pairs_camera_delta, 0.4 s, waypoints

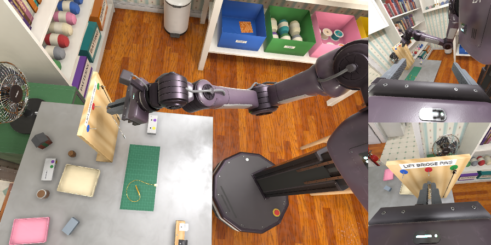R -199 -39 604, -84 15 53, 6 -93 37, 7. L 323 315 337, -39 -75 52, 87 -12 49, 110. Base. Camera 882, 9 -36 -93

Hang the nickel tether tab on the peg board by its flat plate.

R: position x=-9 y=-1 z=+1 grip=-7 | base forward=+0 left=+0 turn_left=+0.0
